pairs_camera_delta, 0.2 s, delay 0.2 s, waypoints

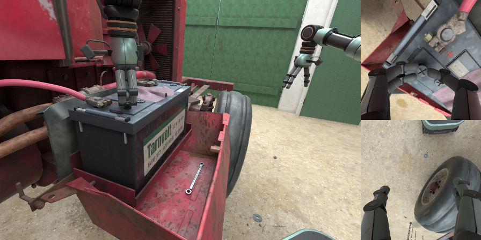R 584 -178 922, -6 92 39, -92 11 -39, 126, tips 0 -75 146, 12 74 147, -12 74 147. L -130 -40 446, -5 92 39, -32 -39 86, 17, tips 0 20 130, 12 -12 131, -12 -15 131. Camera 1010, 6 -92 -40

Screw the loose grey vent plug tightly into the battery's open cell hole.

R: position x=-1 y=+0 z=+0 | L: position x=-1 y=+4 z=+2 rotation rx=+0.0 ry=+0.1 rz=+0.0 grip=-15 thumb thumb_x=+0 thumb_y=-8 thumb_z=-4 index index_x=+0 index_y=+5 index_z=-3 middle middle_x=+0 middle_y=+7 middle_z=-3
